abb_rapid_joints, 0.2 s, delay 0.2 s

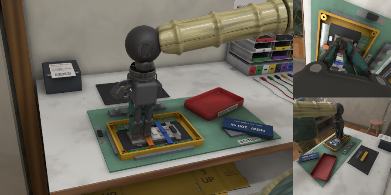R joints 119 25 72 109 -66 -77 -12, 632 49 43, -1 1 -100, 100 0 -1, 19. Torso joints 393. Camera -31 285 513, 82 -31 -47, -33 -94 5
MoveAbsJ [118.7,24.6,72.2,109.3,-66.3,-77.2,-12.3], vmax, fine, tool0;
g_MoveTo 18.7;
Set_torso [393.2];

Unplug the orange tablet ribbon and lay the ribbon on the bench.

MoveAbsJ [118.9,24.5,72.3,109.1,-66.0,-77.3,-12.4], vmax, fine, tool0;
g_MoveTo 11.2;
